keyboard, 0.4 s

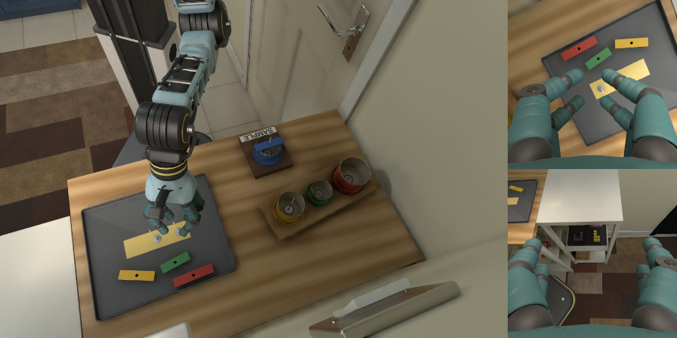R -732 485 365, 30 65 -70, -93 5 -35, 112, tips 19 -66 131, 19 66 131, -19 66 131, -19 -66 131. L -116 587 172, -3 92 -40, -100 2 10, 20, tips 19 18 131, 19 -18 131, -19 -17 131, -19 18 131. Base. Camera 734, 6 89 45, 100 -6 0

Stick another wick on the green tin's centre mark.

L> a45 f22 s10 e3
